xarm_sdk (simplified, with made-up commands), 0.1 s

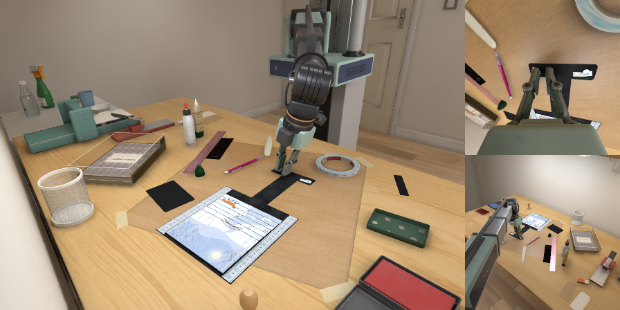R 643 393 19, 1 -29 -96, -4 96 -29, 12. Camera 1151 822 382, -56 -70 -44, -76 64 -5
arm.set_servo_cartesian([643.5, 393.1, 18.8, -163.3, 0.0, -177.6])
arm.set_gripper_position(105)

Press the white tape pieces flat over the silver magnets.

arm.set_servo_cartesian([643.3, 393.2, 17.3, -161.0, -0.1, -177.6])
arm.set_gripper_position(106)
